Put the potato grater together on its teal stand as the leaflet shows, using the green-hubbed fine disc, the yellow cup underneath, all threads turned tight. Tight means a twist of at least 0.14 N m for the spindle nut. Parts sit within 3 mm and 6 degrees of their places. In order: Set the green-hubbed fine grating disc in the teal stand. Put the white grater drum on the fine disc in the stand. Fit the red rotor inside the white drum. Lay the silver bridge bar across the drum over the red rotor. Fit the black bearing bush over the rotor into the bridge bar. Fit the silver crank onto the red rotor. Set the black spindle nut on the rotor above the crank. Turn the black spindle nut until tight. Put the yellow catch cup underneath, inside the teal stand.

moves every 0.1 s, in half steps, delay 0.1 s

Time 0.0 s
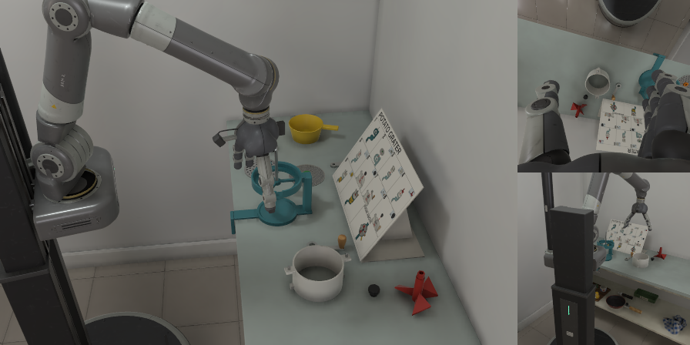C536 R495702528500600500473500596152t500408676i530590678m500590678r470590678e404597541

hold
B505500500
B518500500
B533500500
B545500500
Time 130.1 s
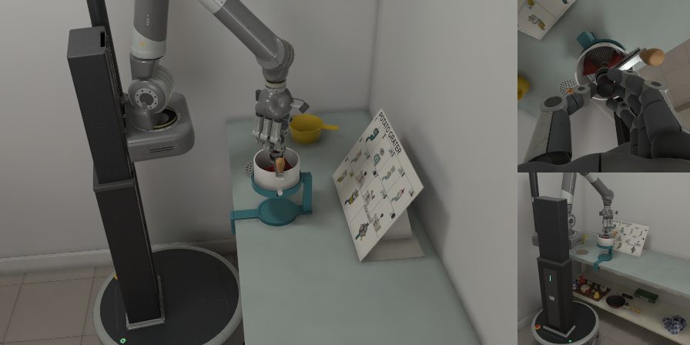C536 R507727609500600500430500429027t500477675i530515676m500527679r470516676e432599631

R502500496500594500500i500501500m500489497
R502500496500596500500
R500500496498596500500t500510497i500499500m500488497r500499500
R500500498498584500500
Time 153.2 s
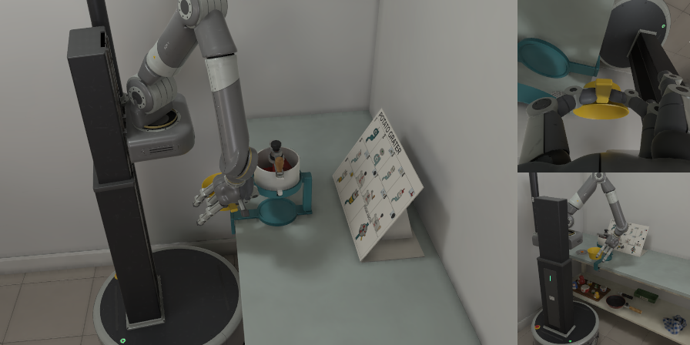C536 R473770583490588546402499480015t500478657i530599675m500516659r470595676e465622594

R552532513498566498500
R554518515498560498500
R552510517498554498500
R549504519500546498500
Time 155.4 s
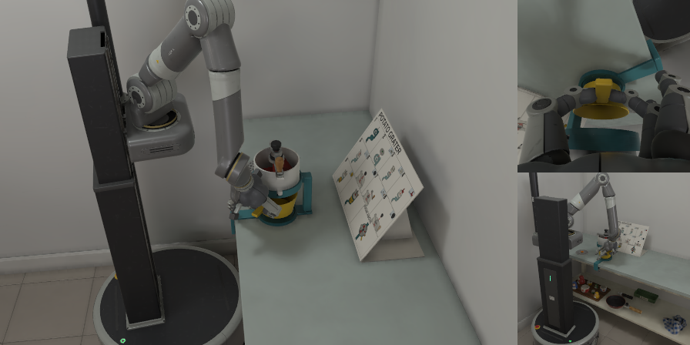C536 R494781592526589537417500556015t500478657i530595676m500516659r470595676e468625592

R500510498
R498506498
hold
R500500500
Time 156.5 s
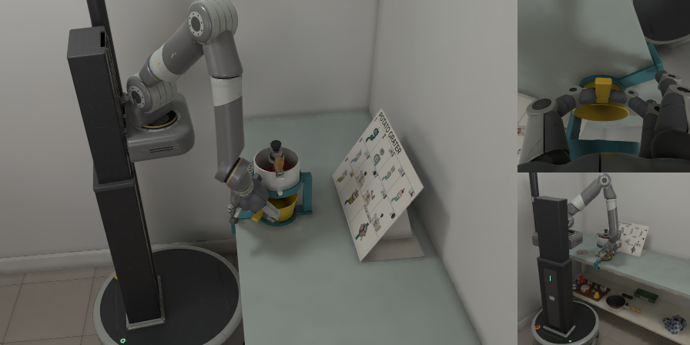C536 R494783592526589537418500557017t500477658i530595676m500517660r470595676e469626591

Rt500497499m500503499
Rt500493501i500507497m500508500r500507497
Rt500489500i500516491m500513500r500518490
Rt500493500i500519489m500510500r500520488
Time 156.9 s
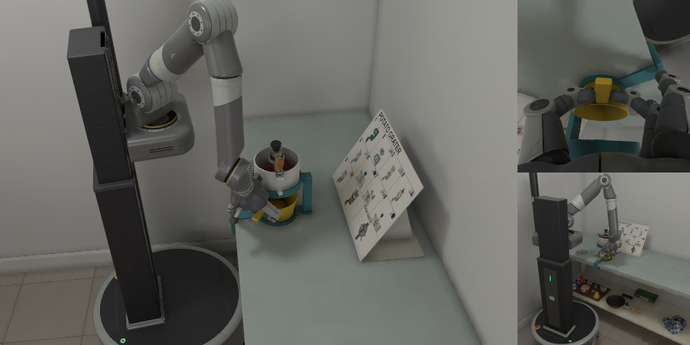C536 R494783592526589537418500557027t500472658i530599675m500522660r470598675e469626591

Rt500497500i500516490m500505500r500518488
Rt500501500i500514489r500514490
Ri500510492r500509493
Ri500507494r500505495
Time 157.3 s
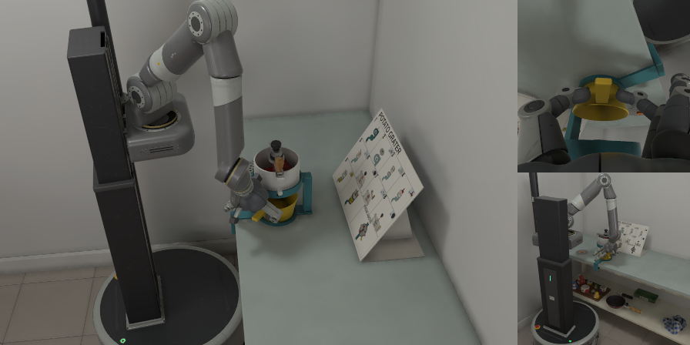C536 R494783592526589537418500557039t500468657i530619662m500530660r470621660e469626591

R498496498r500502498
R496486494i500502498r500502498
R492470486
R487452474498498502500
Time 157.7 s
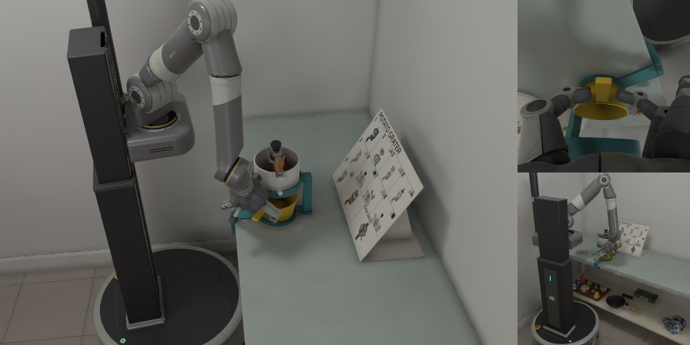C536 R494781590526589537418501557038t500468657i530624657m500530660r470624657e467624593

R487440454494498504500
R492436434490500508500
R498436420488500510500
R502440414486500510500
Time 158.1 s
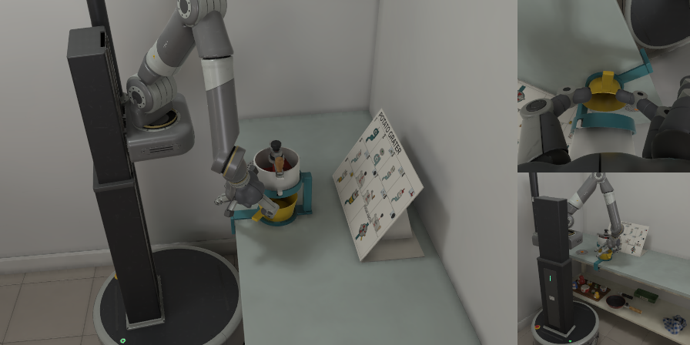C536 R491767579522592532417500556038t500468657i530625657m500530660r470624657e461616601

R502446414486500510500
R500452420488500508500
R502458430490500508500
R503466444490500508500
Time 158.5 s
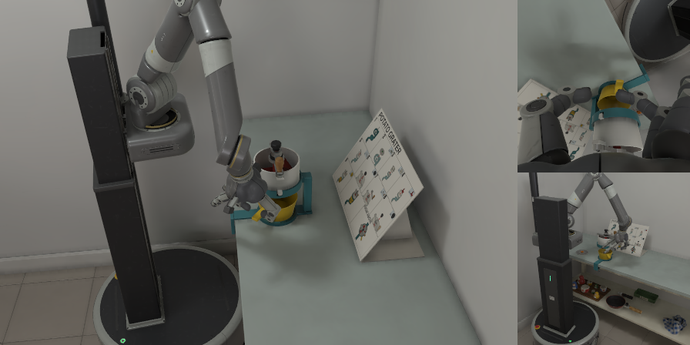C536 R491756560516596523417500556038t500468657i530625657m500530660r470624657e460614604

R503478460490500506500e496498504
R501486476
R498492488496500502500
R500496494
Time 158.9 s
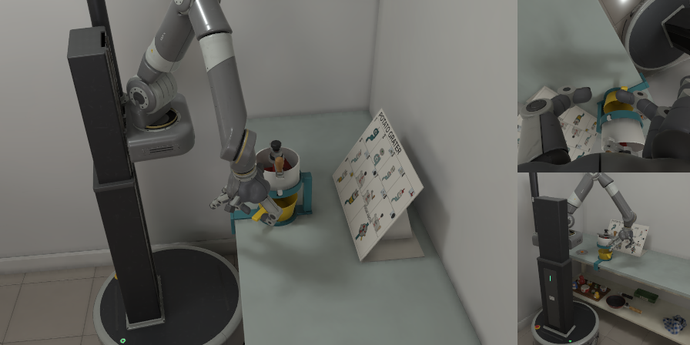C536 R491751552512598518417500556038t500468657i530625657m500530660r470624657e459613605

hold
hold
hold
hold
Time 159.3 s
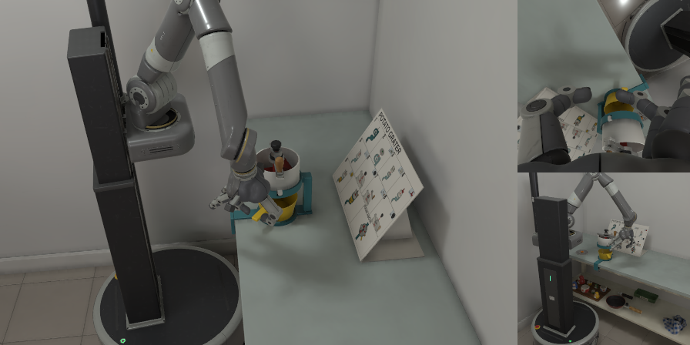C536 R491751552512598518417500556038t500468657i530625657m500530660r470624657e459613605

hold
hold
hold
hold
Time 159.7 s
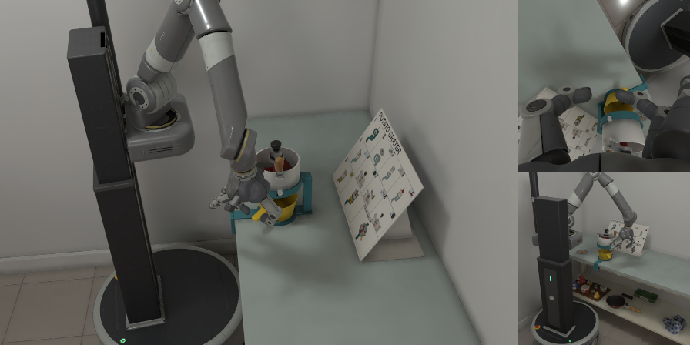C536 R491751552512598518417500556038t500468657i530625657m500530660r470624657e459613605

hold
hold
hold
hold
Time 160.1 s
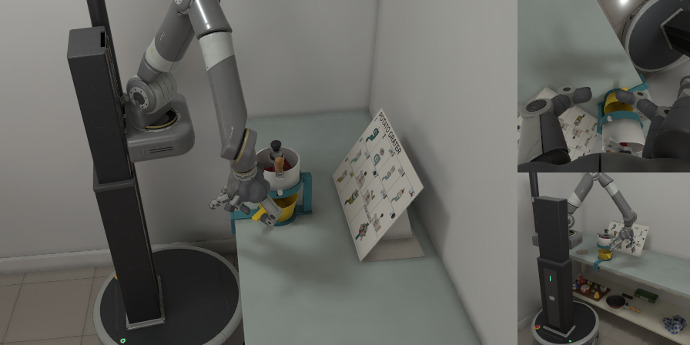C536 R491751552512598518417500556038t500468657i530625657m500530660r470624657e459613605

done
